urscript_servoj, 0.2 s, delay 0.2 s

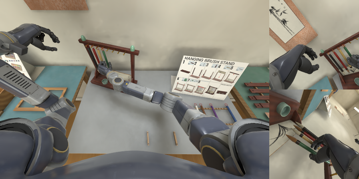R joints -10 48 -67 66 -40 -31 -7, 612 203 226, 100 -2 -4, 2 100 -5, 21, tips 15 29 125, 24 65 126, 6 65 126, -10 42 60, -22 40 55. L joints 40 54 5 107 48 -99 -18, 510 380 431, 55 -10 -83, -82 14 -56, 22, tips 15 -28 125, 24 -65 125, 6 -65 126, -10 -40 66, -22 -39 60. Torso joints 567. Base. Head 0 57. Camera 103 2 674, 54 0 -84, 0 -100 0
servoj([-0.1778, 0.8439, -1.1617, 1.1547, -0.6921, -0.5482, -0.1230]) # right
rq_move(199) # right
set_thumb([0.015, 0.029, 0.125]) # right
set_index([0.024, 0.065, 0.126]) # right
set_middle([0.006, 0.065, 0.126]) # right
set_ring([-0.010, 0.042, 0.060]) # right
set_little([-0.022, 0.040, 0.055]) # right
servoj([0.7059, 0.9358, 0.0844, 1.8610, 0.8351, -1.7325, -0.3192]) # left
rq_move(197) # left
set_thumb([0.015, -0.028, 0.125]) # left
set_index([0.024, -0.065, 0.125]) # left
set_middle([0.006, -0.065, 0.126]) # left
set_ring([-0.010, -0.040, 0.066]) # left
set_little([-0.022, -0.039, 0.060]) # left
set_torso([0.567])
set_base([0.000, 0.000, 0.0000])
set_head([0.0010, 1.0008])

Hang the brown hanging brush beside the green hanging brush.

servoj([-0.1726, 0.8294, -1.1676, 1.1842, -0.6904, -0.5681, -0.1369]) # right
rq_move(200) # right
set_thumb([0.015, 0.029, 0.124]) # right
set_index([0.024, 0.064, 0.126]) # right
set_middle([0.006, 0.065, 0.125]) # right
set_ring([-0.010, 0.042, 0.062]) # right
set_little([-0.022, 0.040, 0.058]) # right
rq_move(196) # left
set_middle([0.006, -0.066, 0.126]) # left
set_little([-0.021, -0.039, 0.059]) # left
set_base([0.000, 0.000, -0.0001])
